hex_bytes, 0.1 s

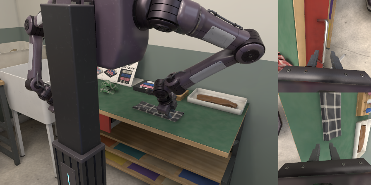R 169 513 990, 32 81 49, 44 -59 68, 27. L -412 630 1205, 32 79 52, -42 61 -67, 35. Base. Camera 1404, 1 38 92, 100 -2 0

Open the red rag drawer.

800800800800800800C1481C80383180C8027FFB48800800800
